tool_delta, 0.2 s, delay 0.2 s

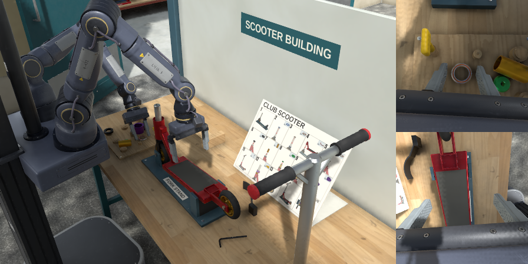R -62 762 1061, 6 99 -10, -84 0 -55, 110. L -304 975 1504, 27 81 -51, -88 0 -47, 50. Base. Camera 1723, -3 54 84, 100 5 0

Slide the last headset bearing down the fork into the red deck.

R500500500500500500501 L500500500500500500495 B500500500
